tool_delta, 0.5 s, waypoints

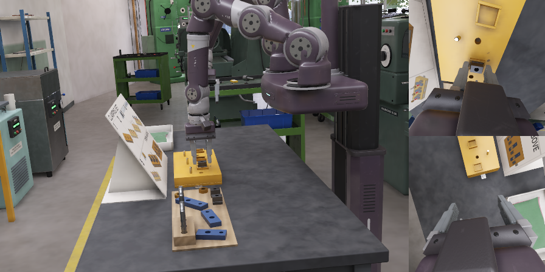R -22 303 1824, -6 87 -48, -100 -6 0, 94. L -35 441 1469, 0 100 0, 100 0 7, 38. Base. Camera 506, -1 24 97, 100 6 0

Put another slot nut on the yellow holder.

R500500500 L482502476500500495500 B500500500
